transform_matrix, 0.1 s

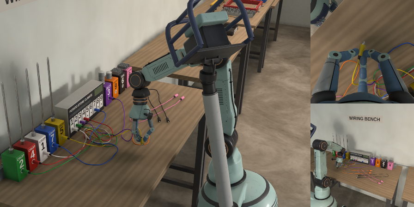R 302 66 69, -13 24 -96, 94 34 -4, 6, tips 0 -17 145, 6 5 145, -4 6 141. Base. Camera -301 1491 1005, 32 -84 -45, -93 -37 3
matrix: -0.316 0.940 -0.129 0.302 0.910 0.338 0.238 0.066 0.268 -0.042 -0.963 0.069; gripper: 0.006; thumb: 0.000 -0.017 0.145; index: 0.006 0.005 0.145; middle: -0.004 0.006 0.141
base: 0.000 0.000 0.000

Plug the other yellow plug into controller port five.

matrix: 0.116 0.992 0.045 0.356 0.973 -0.123 0.195 0.035 0.199 0.021 -0.980 0.075; gripper: 0.025; thumb: 0.000 0.011 0.127; index: -0.025 -0.015 0.113; middle: 0.020 -0.012 0.117
